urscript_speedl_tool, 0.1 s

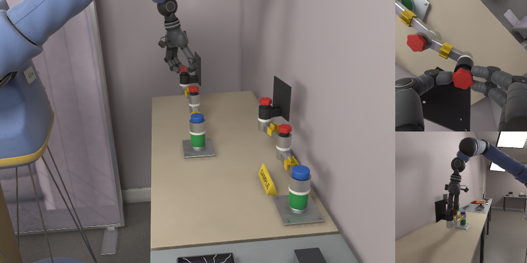R -67 504 1585, 21 98 0, -65 13 75, 31, tips 0 -26 158, 15 27 159, -15 28 159. Base. Camera 712, -1 44 90, 100 3 0

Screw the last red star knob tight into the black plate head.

speedl(in_tool([0.010, 0.007, -0.001, 0.00, 0.00, 1.57]), a=5)
rq_move(233)
set_thumb([0.000, 0.016, -0.010])
set_index([0.000, -0.011, -0.008])
set_middle([0.000, 0.000, 0.000])
set_base([0.000, 0.000, 0.00])
